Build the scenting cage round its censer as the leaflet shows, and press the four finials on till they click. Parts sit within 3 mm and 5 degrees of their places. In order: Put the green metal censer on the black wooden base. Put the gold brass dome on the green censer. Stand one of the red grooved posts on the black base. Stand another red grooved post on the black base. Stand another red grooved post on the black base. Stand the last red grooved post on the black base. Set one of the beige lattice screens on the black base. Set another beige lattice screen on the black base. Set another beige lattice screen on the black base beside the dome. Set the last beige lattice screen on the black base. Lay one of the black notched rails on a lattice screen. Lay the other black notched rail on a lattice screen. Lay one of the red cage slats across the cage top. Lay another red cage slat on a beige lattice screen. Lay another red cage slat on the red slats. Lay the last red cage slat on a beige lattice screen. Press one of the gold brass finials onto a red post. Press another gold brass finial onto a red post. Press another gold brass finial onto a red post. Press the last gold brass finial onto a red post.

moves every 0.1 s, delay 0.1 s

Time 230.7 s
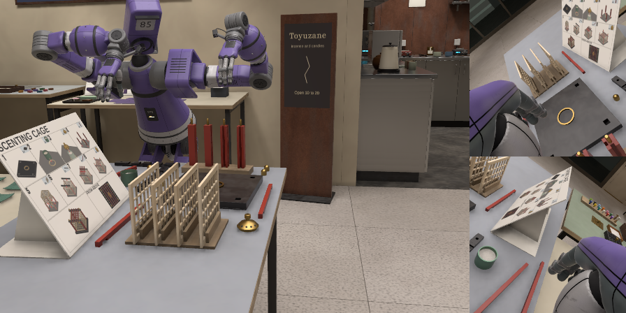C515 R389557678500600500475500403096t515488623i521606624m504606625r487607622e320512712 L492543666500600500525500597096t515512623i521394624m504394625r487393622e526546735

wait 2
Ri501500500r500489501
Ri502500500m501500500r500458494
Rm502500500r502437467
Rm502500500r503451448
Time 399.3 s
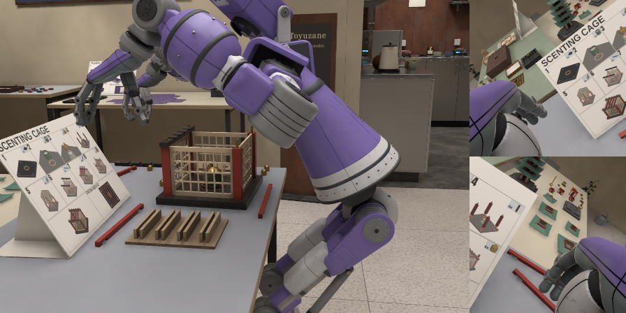C515 R424565612500600500403500525036t514521625i524573625m506573626r490540566e478540671 L439543478500600500598500482096t515512623i521394624m504394625r487393622e518538448

R499504506500504500500
R498508513500508500500
R497514521500513500500
R496517527500516500500
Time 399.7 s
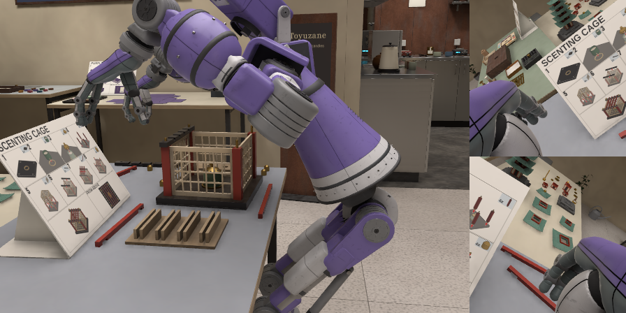C515 R423569618500600500407500538036t514521625i524573625m506573626r490540566e479542673 L439543478500600500598500482096t515512623i521394624m504394625r487393622e518538448

R495520531500519500500
R495521532500520500500
R495521531500520500500
R495520532500519500500
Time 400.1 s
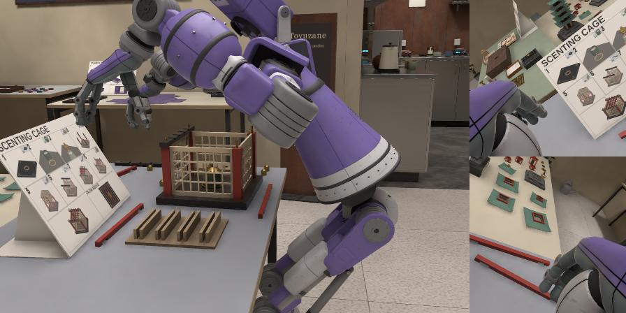C515 R421578631500600499421500562036t514521625i524573625m506573626r490540566e483546676 L439543478500600500598500482096t515512623i521394624m504394625r487393622e518538448

R495520532501519500500e507505506
R495521533501520500500
R494521532500520500500
R494521531500520500500
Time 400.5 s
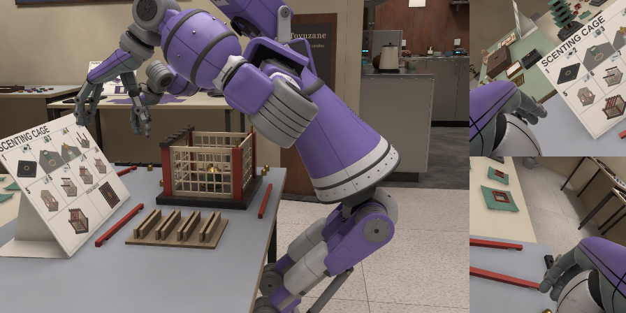C515 R419586644500600499441501581036t514521625i524573625m506573626r490540566e486549678 L439543478500600500598500482096t515512623i521394624m504394625r487393622e518538448

R494521533500520500500
R495521533501520500500
R495521533501520500500
R495521531500520500500e501505499
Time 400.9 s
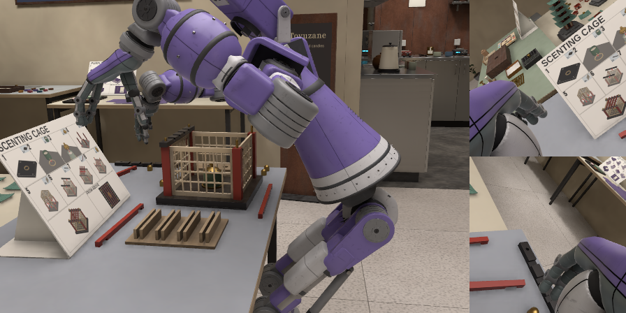C515 R418595658501600500467500594036t514521625i524573625m506573626r490540566e487553677 L439543478500600500598500482096t515512623i521394624m504394625r487393622e518538448

R495521532500520501500
R495520532501520501500
R495520532501520500500
R495520531500519500500
